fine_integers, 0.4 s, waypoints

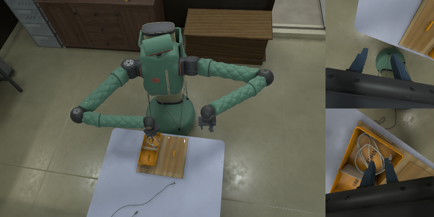R 562 -60 88, 0 0 -100, -59 81 0, 22. L 599 330 276, 0 0 -100, -1 -100 0, 53. Base. Camera 1395 239 1889, -51 -11 -85, -3 99 -11
56217,-6026,8802,-9788,29842,32,2169,59886,32988,27585,-31413,83,41,5335,0,0,0

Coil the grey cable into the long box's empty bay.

59662,-7339,12600,-9803,29863,40,2169,59915,32970,27595,-31414,81,44,5335,-2,0,2
